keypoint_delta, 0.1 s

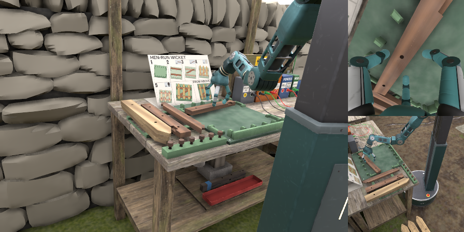R 240 334 1165, -7 100 4, 69 8 -72, 83, tips 0 -50 153, 43 25 152, -44 25 152. Base. Camera 388, 2 35 94, 100 -6 0

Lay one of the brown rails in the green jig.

R496505506502505495508496488t500500500i500501500m500500500 B500500500
